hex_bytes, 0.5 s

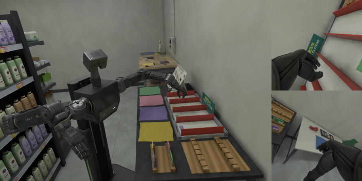R -272 465 557, 0 100 0, 85 0 -52, 81, tips 13 -10 103, 18 89 104, 3 90 105, -11 90 102, -24 88 86. L 328 610 1313, 6 95 32, -97 -2 24, 15, tips 13 -25 105, 18 -53 105, 3 -53 105, -11 -53 102, -23 -55 92. Base. Camera 782, -4 37 93, 100 10 0

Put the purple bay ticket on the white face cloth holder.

7FB80661D800800800000800800800800800800800800800800800800800800800760809636800800800D0A800800800800800800800800800800800800800800800800800800
